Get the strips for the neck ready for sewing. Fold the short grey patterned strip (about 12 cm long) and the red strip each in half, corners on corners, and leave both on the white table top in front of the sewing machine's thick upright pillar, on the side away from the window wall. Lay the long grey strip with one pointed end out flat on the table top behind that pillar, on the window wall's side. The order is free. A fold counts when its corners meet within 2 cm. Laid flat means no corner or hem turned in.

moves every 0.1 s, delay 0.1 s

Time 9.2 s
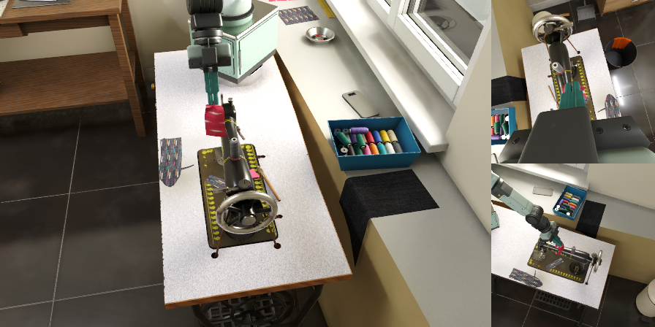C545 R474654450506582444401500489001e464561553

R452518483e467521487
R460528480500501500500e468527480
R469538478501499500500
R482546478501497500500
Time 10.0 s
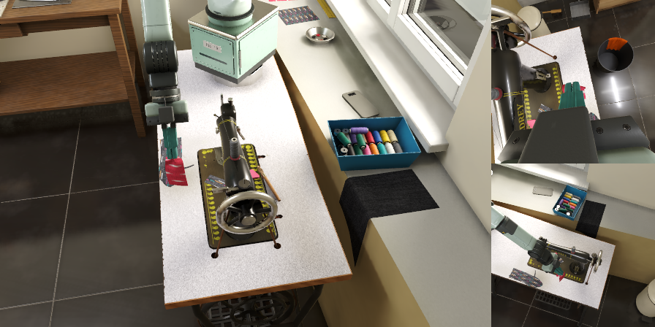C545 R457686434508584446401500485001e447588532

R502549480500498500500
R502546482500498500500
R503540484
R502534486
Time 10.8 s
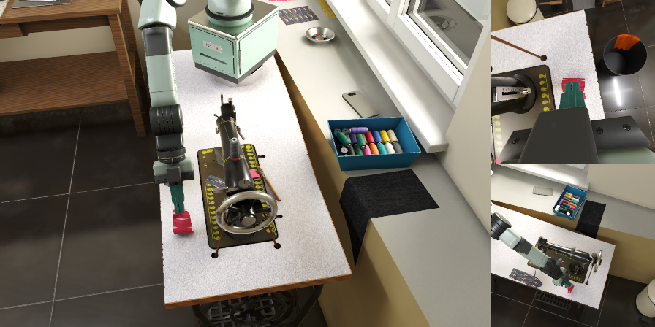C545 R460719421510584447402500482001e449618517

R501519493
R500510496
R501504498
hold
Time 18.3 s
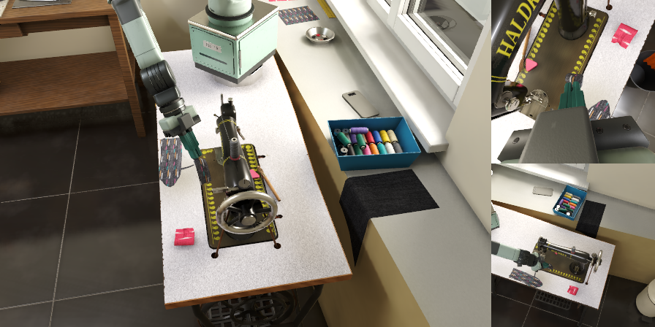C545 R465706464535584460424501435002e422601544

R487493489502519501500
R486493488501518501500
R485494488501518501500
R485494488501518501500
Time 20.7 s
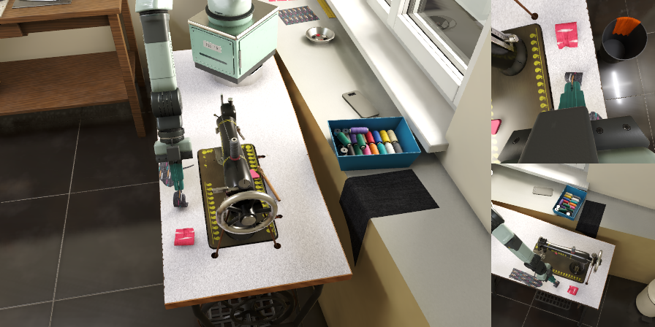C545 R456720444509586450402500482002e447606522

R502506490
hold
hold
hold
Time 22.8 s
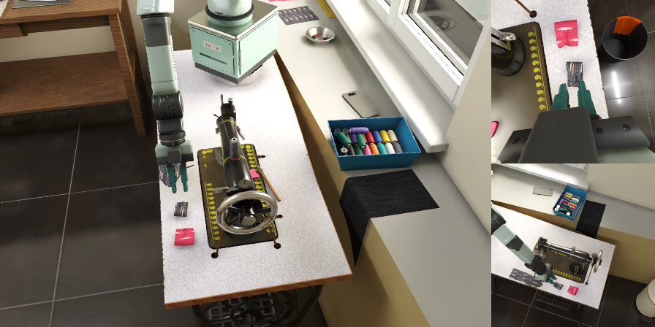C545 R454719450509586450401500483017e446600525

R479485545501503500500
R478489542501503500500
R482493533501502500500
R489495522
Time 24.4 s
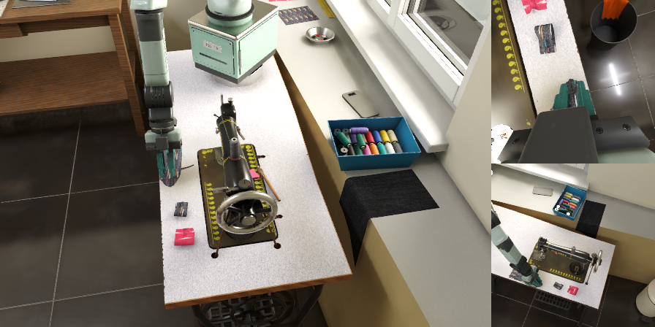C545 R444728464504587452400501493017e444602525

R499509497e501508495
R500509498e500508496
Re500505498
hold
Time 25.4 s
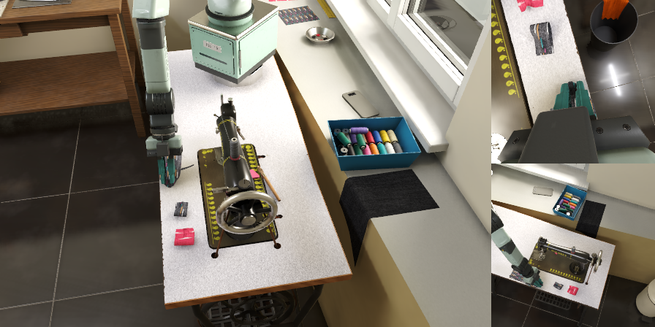C545 R444731462504587451400500493011e445605524

R500502501500500500497
hold
R501502501500500500497
hold
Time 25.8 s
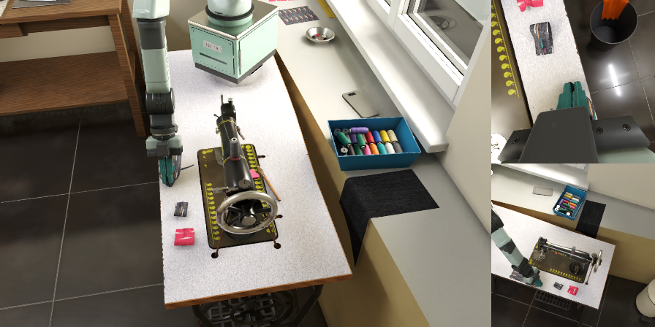C545 R444731462503587451400500493002e445604524

hold
R499498502
R497490504
R494478509
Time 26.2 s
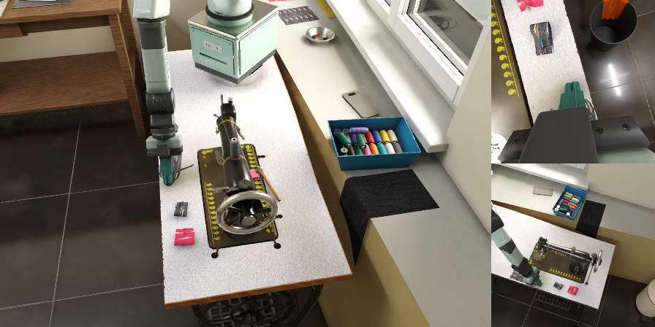C545 R443729463503587451400500493002e444603525

R491466518
R489459524
R490454524500499500500
R493451520500497500500
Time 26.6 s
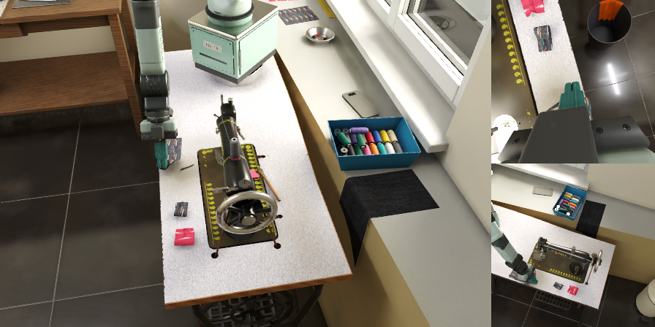C545 R440715470503587451400500493002e440588536

R496446516500495500500
R499446513500494499500
R500449511500495499500
R500457508499496500500
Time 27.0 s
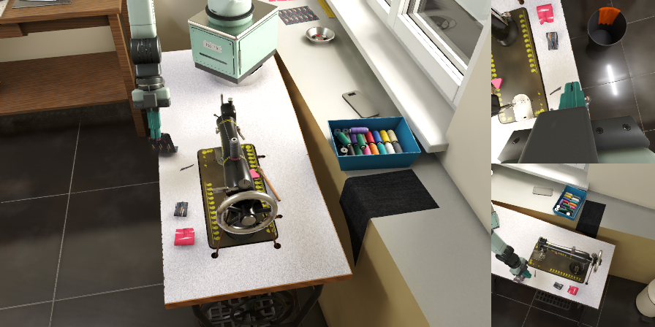C545 R438694477507587451401500486002e433575556

R500469505499496500500
R500481503
hold
hold
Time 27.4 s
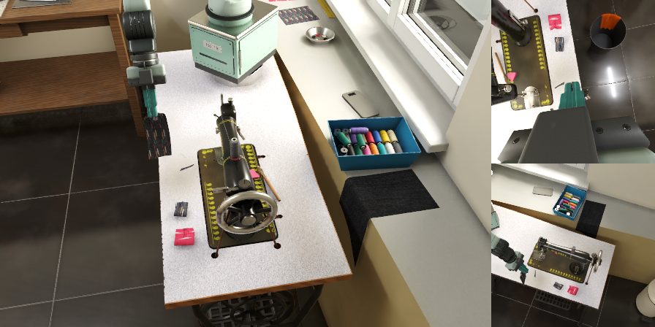C545 R438682479509587451402500482002e430572565

R500501500
hold
hold
hold
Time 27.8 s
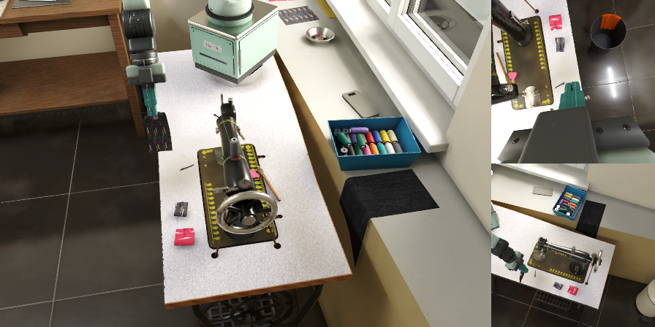C545 R438682479509587451402500482002e430572565

hold
R503492496
R506482492499500500500
R510470486498500500500
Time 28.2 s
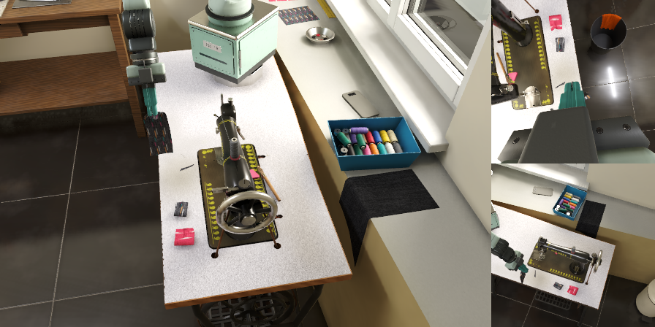C545 R439679478509586450402500482002e431571566

R513461482498500499500
R516454478497500499500
R516452477497500500500
R517451477497500500500
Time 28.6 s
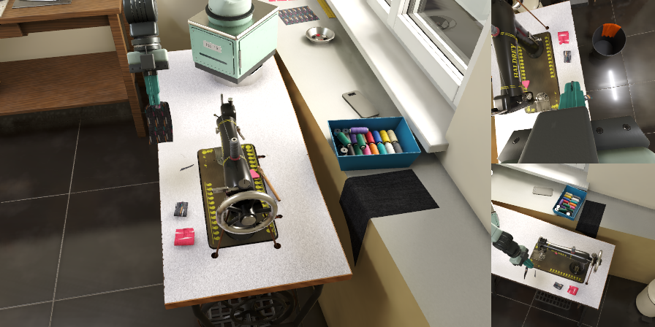C545 R445663471509585447402500482002e436566569

R519451477497500499500
R523453478497500499500
R528456480497499499500
R536463484497499500500
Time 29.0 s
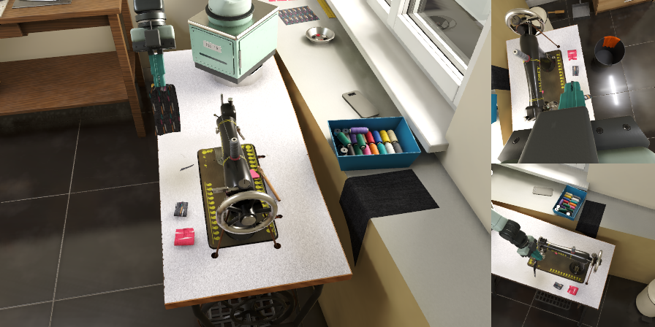C545 R455641461510582444402500482002e443562569

R543469487497500500500
R550477492
R553485496
R555493500e529491495
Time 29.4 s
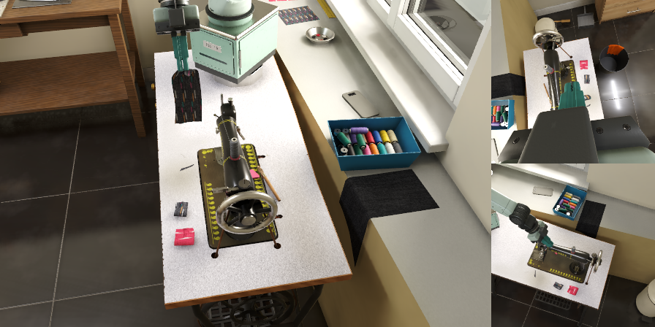C545 R475631457510581442402500482002e456557567

R554498503
R555500504
R557500504
R556502504
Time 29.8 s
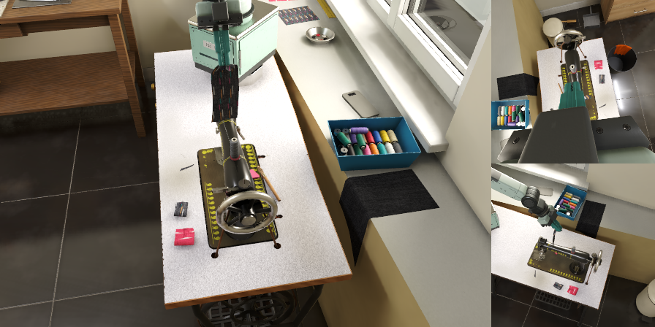C545 R495630459510581442402500482002e468554566

R555505504501500500500
R553513503
R551522502e521506481
R543533502501500500500
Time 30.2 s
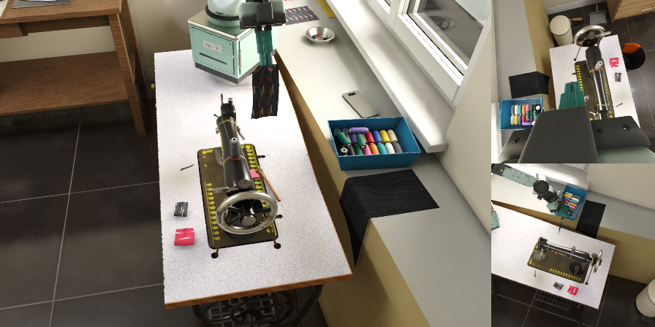C545 R518634461510581443402500482002e479555560

R533542501502500500500
R524550501503500500500
R516554500
R511556499502500500500e519519472
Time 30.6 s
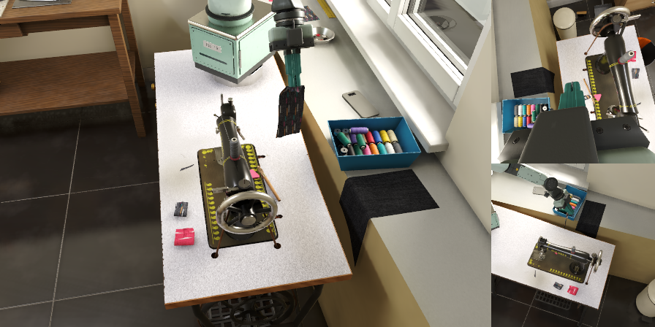C545 R531652462510583445402500483002e488560549

R509554499502500500500
R507555498503500500500
R507554495
R506552486501500501500
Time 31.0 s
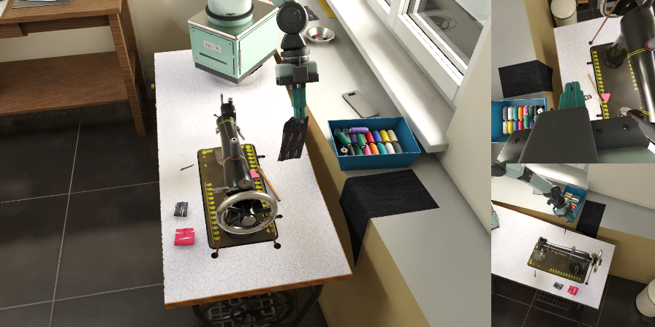C545 R535679460510585448402500482002e498570538

R506547477e518536469
R505542469500500500500e508540467
R505539465
R506536462
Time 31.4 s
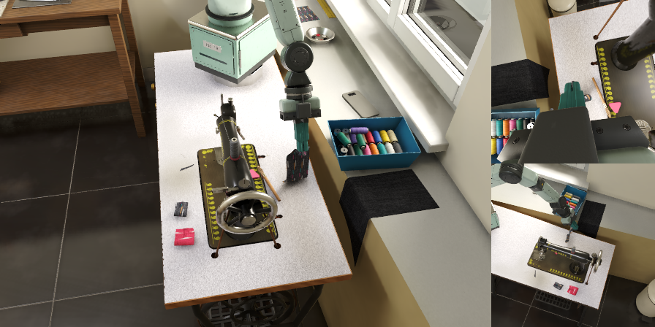C545 R538695451509585449402500482002e504586525

R505535462498500500500
R506535461
R506534462498500499500
R505533462
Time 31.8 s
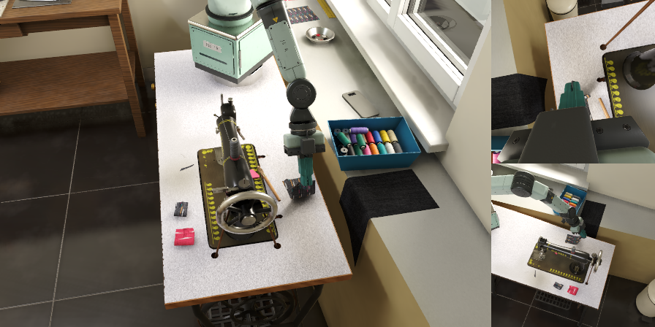C545 R541712433509584447402500482002e504606515

R506533463498500499500
R505528469
R503522477
R501517485499500500500
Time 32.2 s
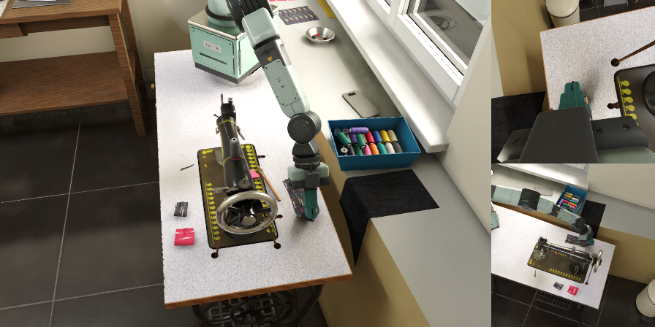C545 R543723422510584446402500482002e503628509

R501516491
R501513496
R500510498499500500524
R500505499
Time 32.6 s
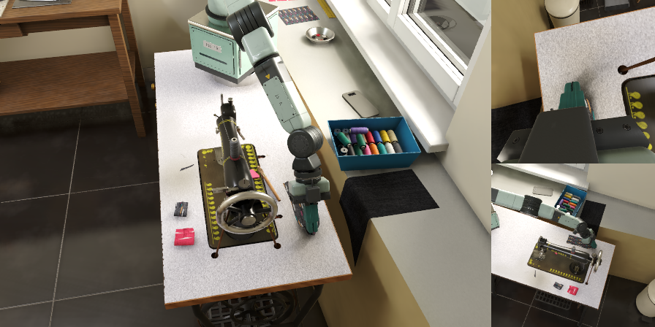C545 R543730419510583445402500482002e504635509

hold
hold
hold
hold
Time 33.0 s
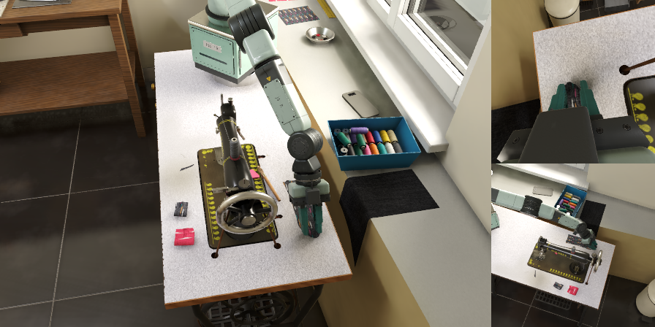C545 R543730418510583445402500482026e504635509

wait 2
R500493502
R499484505e494482500
R498474512501500500500e493466502
R497471522e496453505
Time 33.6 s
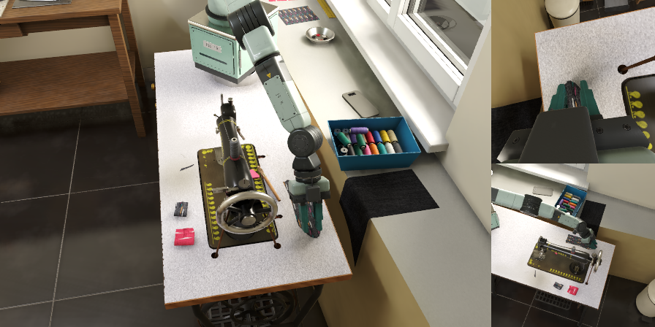C545 R543726420510583445402500482026e502628509

R496466531502500500500e501443511
R494467538e504441516
R493469543502500500500e508442521
R492475547503500501500
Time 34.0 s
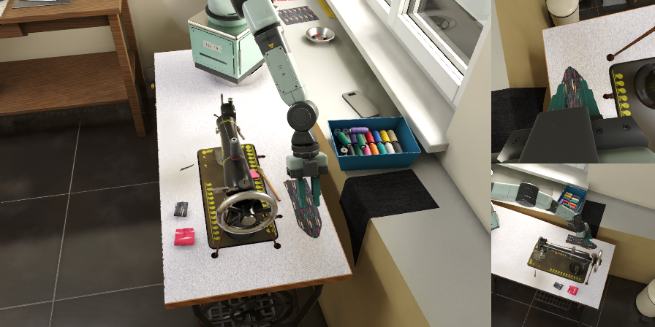C545 R540711436510584447402500482026e504603516

R492479549503500501500
R493481551503500501500e517457529
R493484549e503464524
R492487545502501500500
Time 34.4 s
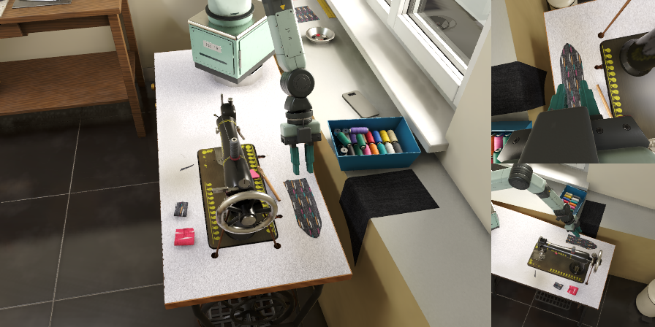C545 R537702456509586450402500482026e509586527

R494491534502500500500
R496494523
R499497512
hold
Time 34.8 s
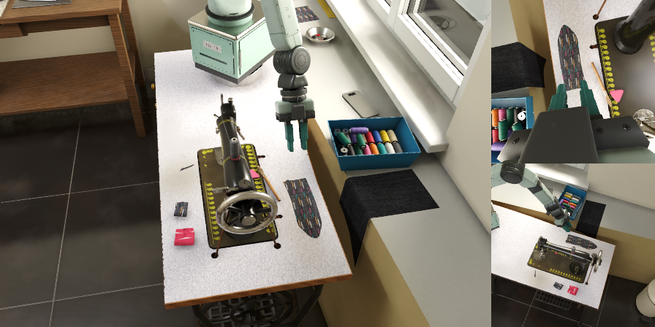C545 R535700466509587451402500482026e504579530

R500500500
hold
hold
hold
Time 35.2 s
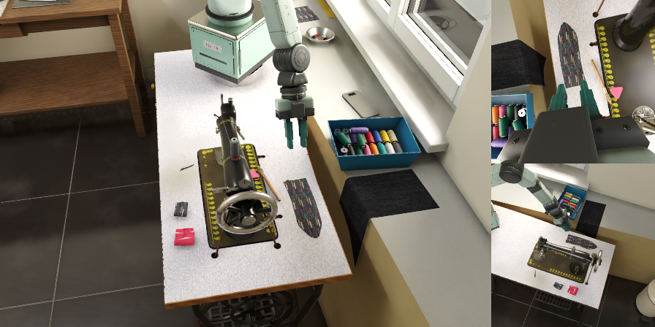C545 R535700467509587451402500482026e504579530

hold
hold
hold
hold
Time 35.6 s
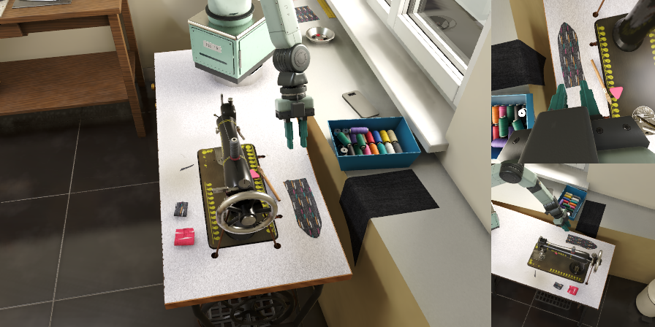C545 R535700466509587451402500482026e504579530

done
